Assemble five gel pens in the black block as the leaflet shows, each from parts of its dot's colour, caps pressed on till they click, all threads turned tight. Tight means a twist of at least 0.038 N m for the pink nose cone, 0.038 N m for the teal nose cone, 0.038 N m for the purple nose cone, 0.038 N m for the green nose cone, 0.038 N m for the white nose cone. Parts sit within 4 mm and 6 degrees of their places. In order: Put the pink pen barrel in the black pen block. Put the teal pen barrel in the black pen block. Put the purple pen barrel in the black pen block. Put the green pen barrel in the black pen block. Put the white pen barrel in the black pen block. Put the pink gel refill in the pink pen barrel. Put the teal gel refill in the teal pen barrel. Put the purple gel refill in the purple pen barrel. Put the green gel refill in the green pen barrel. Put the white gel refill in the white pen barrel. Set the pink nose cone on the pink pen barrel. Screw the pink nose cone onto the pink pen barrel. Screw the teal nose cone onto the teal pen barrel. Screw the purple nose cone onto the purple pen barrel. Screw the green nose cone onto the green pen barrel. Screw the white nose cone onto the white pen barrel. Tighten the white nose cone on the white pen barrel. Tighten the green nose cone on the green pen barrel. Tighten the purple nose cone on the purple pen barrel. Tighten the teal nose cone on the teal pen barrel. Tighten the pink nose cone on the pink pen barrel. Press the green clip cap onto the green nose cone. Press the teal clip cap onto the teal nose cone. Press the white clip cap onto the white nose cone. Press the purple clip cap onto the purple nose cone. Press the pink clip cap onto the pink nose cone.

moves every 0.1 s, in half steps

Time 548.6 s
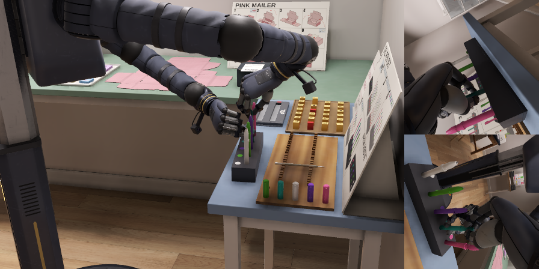C523 R530622571488587548403500476001t514538624i524554625m506553624r490540562l479540556e516556497 L529638572592526472529500596000t515463624i516445626m507455563r490458556l478459551e441599663

R493500498502568499500t503514495r500500497l500500498e466492425
R491500499502576499500t503517494i497491497m500493497r500500497l500500498
R492500501500578500500t504519492i497491496m500492496l500500498
R492500503500578500500t505520492m500491495r500501498l500501498
R492500503502576499500i498492497m499489495r500501498e459484444
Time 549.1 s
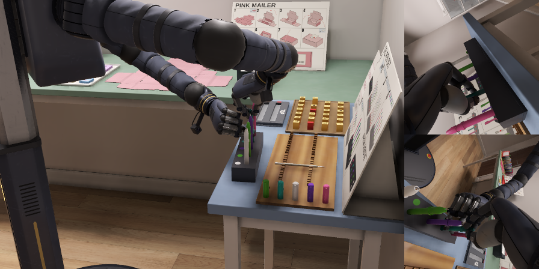C523 R529622571522587544410501545000t512538623i523551624m506554625r490540558l479540552e506554477 L529638572592526472529500596000t515464624i516445625m507455563r490458556l478459551e441599664

R494500502502570499500l500501499e465482455
R497500503502564499500
R498500505502558499500r499501499l500501499e485480482
R498500505502548499500 Lt506466483r499499500
R498500505500542500500t507516494i498494498m501490495r499502499
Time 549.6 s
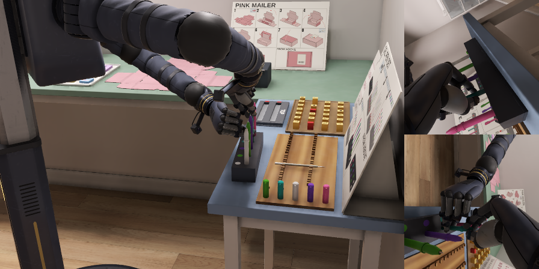C523 R529622571542587526446501584000t511539623i524551625m504554625r490541557l478541551e500549470 L529638572592526472530500596000t515464624i517446625m507455563r490458556l478459551e441598663

R497500503500540500500t507513496i498495498m501493496
R497502503500540500500e492526494
R499502503500544500500t506514495
R501502504500550500500m500491495e497544503
R502502506499556498500t506517494i499494498m500490495
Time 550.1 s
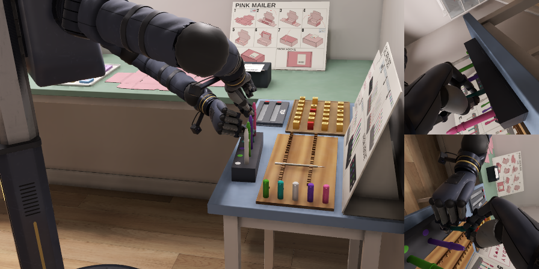C523 R528622571549587506487500599000t512539624i523550625m506555625r490543556l478542551e499555470 L529638572592526472529500596000t515464624i517446625m507455563r490457556l478459551e441599664

R502502506499566498500t506518493i498494497m499488493
R505500507501568497500t505514495i499496498m499491495
R506500504501544497500t501504499i499499500m500497499
R503500501t500499500i500502500m501500500
Rt500497500i500504501m500501500
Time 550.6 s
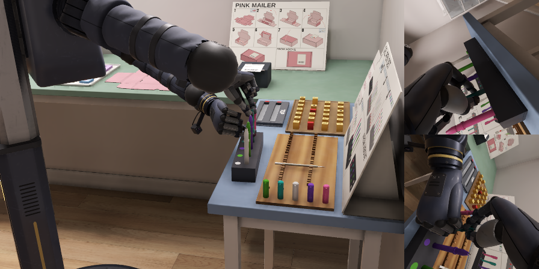C523 R529622572548587486530499595000t512538624i523549624m507557626r490543556l478542551e503564477 L529638572592526472529500596000t515464624i517446625m507455563r490457556l478459551e441599664

Rt500496500i500505500m500502499
Rt500495500i501507500m500504499
Rt501493500i501514500m500508499r500498503l500499501
Rt502495501i501515501r500498506l501498505
Ri500509501m500503500r500499505l500498504
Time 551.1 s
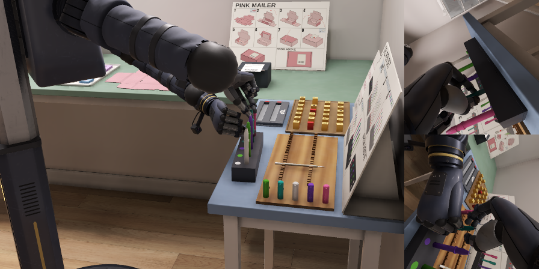C523 R529622572548587485530500595018t513530624i524564625m506565625r490541559l478541552e503564477 L529638572592526472529500596000t516464624i517446625m507455563r490457556l478459551e441599664

Rt502499500i500501500r500500503l501498504
Rt501500500i500498500r500500502l501498503
Rt501500500i500498500r500500502l501499503
Rr500500502
Rr500500502
Rr500500502l500501501
R500500500500492500500r500500502
